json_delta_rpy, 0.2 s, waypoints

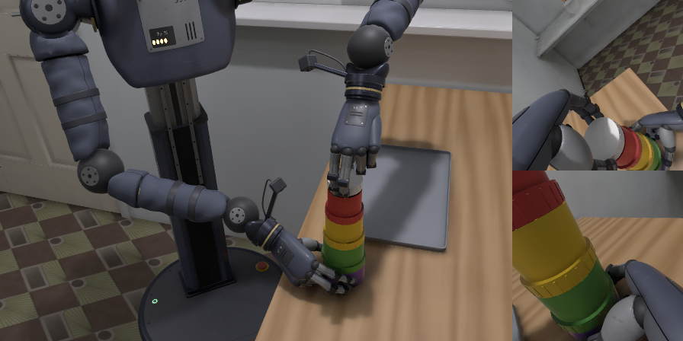R 537 176 22, 14 84 -53, 99 -16 1, 74, tips 15 1 125, 24 90 126, 6 91 125, -10 43 56, -22 42 51. L 538 181 241, 0 0 -100, -77 64 0, 53, tips 15 -12 124, 24 -80 125, 7 -80 125, -10 -43 56, -22 -42 51. Base. Camera 1180 -167 792, -78 23 -59, 34 94 -8

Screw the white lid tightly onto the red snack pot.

{"right": {"position": {"x": 0.4, "y": 0.1, "z": -0.6}, "rotation": {"roll": 0.0, "pitch": 0.0, "yaw": 0.1}, "grip": 0.62, "thumb": {"thumb_x": 0.3, "thumb_y": 29.9, "thumb_z": -2.0}, "index": {"index_x": -1.1, "index_y": -15.1, "index_z": 0.0}, "middle": {"middle_x": -0.2, "middle_y": -15.0, "middle_z": -1.4}, "ring": {"ring_x": 0.3, "ring_y": -0.1, "ring_z": 0.1}, "little": {"little_x": 0.7, "little_y": -0.9, "little_z": 0.6}}, "left": {"position": {"x": 0.0, "y": 0.1, "z": -2.2}, "rotation": {"roll": -0.4, "pitch": 0.4, "yaw": -5.5}, "grip": 0.40, "thumb": {"thumb_x": 0.9, "thumb_y": -31.9, "thumb_z": -7.1}, "index": {"index_x": -1.6, "index_y": 13.5, "index_z": -1.9}, "middle": {"middle_x": -0.4, "middle_y": 17.6, "middle_z": -4.8}, "ring": {"ring_x": -0.2, "ring_y": 0.6, "ring_z": -0.1}, "little": {"little_x": 0.4, "little_y": 0.0, "little_z": -0.1}}}
